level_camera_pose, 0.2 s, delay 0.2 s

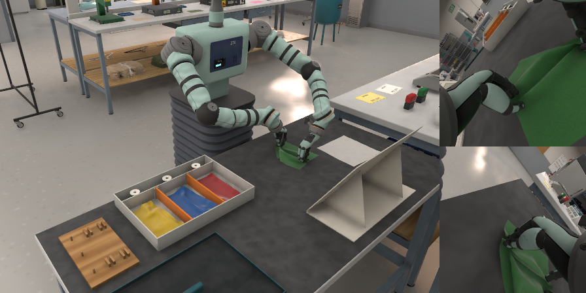R 268 838 1476, -1 100 0, 76 0 65, 0, tips 12 41 104, 19 38 104, 4 45 107. L 360 844 1363, 1 100 1, 71 -2 71, 17, tips 14 -24 104, 18 -53 105, 3 -53 105. Base. Camera 856, 0 50 87, 100 0 0
R567710619499600500576500565000t500500500i500500500m500500500 L590711591501600501571498571017t500500500i500500500m500500500 B500500500

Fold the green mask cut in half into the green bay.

Rt502519492i496490495m500489494 L590712591502600502570498571003t501493501i500507500m500506500
